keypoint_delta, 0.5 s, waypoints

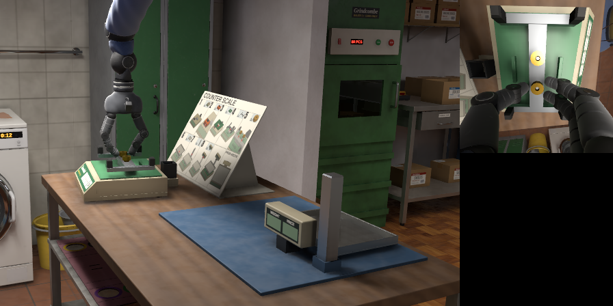R -309 376 1748, -1 100 0, -96 0 -30, 29, tips 0 -26 176, 15 25 178, -15 25 178. Base. Camera 493, 1 21 98, 100 -3 0

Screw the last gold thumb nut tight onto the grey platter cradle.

R499499501466500536536500461t500501500i500500500m500500500 B500501500
